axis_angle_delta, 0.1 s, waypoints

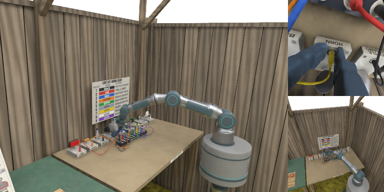R 826 283 882, 38 6 -92, 8 99 10, 20. Base. Camera -178 1619 1619, 47 -85 -23, -87 -49 5

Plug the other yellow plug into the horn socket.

position: -0.3 0.1 0.2; rotation: -0.30 0.95 -0.07 0.3
base: 0.0 0.0 0.0
